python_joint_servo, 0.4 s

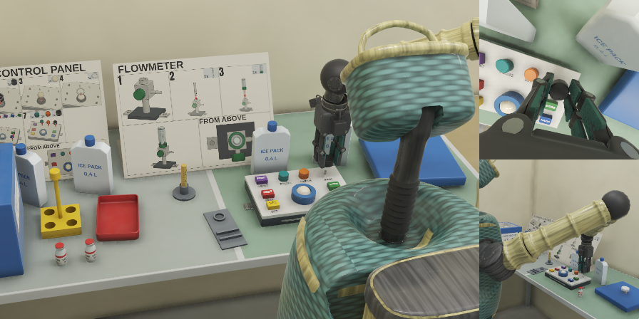R joints 132 38 41 113 115 62 55, 683 -195 94, 1 0 -100, -2 -100 0, 31. Torso joints 503. Camera -678 508 1109, 78 -27 -57, -30 -95 4
arm.servo_j([2.308, 0.671, 0.719, 1.972, 2.002, 1.085, 0.964])
arm.gripper.move(0.031)
torso.move(0.503)

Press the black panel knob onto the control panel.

arm.servo_j([2.300, 0.670, 0.714, 1.973, 1.993, 1.075, 0.968])
arm.gripper.move(0.023)
